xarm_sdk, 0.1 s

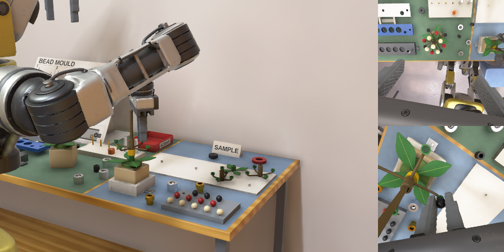R 464 27 127, 2 1 -100, 53 85 2, 14. L 398 280 442, 0 0 -100, 0 -100 0, 110. Base. Camera -400 -930 527, 71 65 -28, 67 -74 0
right.set_servo_cartesian([463.9, 26.9, 127.1, 178.8, 0.7, 148.3])
right.set_gripper_position(108)
left.set_servo_cartesian([397.9, 279.7, 442.2, -180.0, -0.2, 0.0])
left.set_gripper_position(850)
base.move(0.0, 0.0, 0.0)

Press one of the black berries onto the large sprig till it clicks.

right.set_servo_cartesian([460.5, 25.1, 126.1, 180.0, 0.1, 148.5])
right.set_gripper_position(56)
left.set_servo_cartesian([399.8, 279.8, 441.9, -180.0, 0.0, 0.0])
base.move(0.0, 0.1, 0.0)
